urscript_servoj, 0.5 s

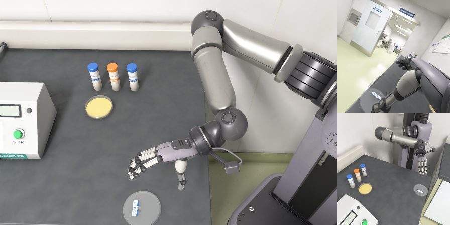R joints 128 74 52 135 26 77 -64, 513 -236 130, 60 2 -80, 65 -59 48, 81, tips 13 -20 98, 18 99 99, 3 99 100, -11 100 96. Torso joints 683. Camera 703 14 747, -43 -47 -77, -73 68 -1
servoj([2.2427, 1.2897, 0.9154, 2.3622, 0.4602, 1.3444, -1.1126])
rq_move(0)
set_thumb([0.013, -0.020, 0.098])
set_index([0.018, 0.099, 0.099])
set_middle([0.003, 0.099, 0.100])
set_ring([-0.011, 0.100, 0.096])
set_torso([0.683])

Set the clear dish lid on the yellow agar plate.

servoj([2.1647, 1.0555, 0.8285, 2.2810, 0.4358, 1.5173, -1.1944])
set_ring([-0.011, 0.099, 0.097])
